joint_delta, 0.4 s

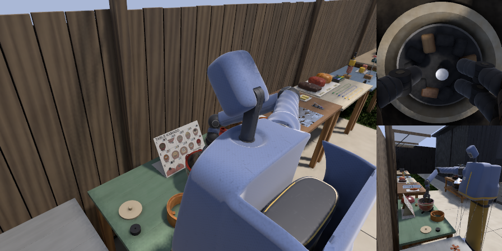R joints 86 71 -114 115 -59 -14 144, 584 -471 144, 8 4 -100, 97 -25 7, 45, tips 0 -35 176, 15 33 178, -15 33 178. Torso joints 856. Base. Camera -228 479 1211, 62 -59 -51, -67 -74 3

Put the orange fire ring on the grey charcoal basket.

R574529531553409535540555t500473500i500527500m500527500 B500500500
